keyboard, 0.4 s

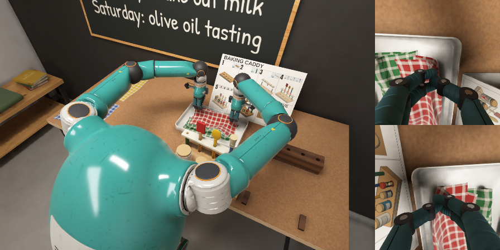R 239 763 798, 4 100 8, -46 10 -88, 0, tips 0 1 142, 12 0 142, -12 11 147. L 67 761 891, 5 100 8, 47 -9 88, 0, tips 0 -5 140, 12 -9 145, -12 -6 144. Base. Camera 828, 0 71 70, 100 0 0

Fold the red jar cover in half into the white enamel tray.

R> a9 r23 s14 L> a9 r23 s14
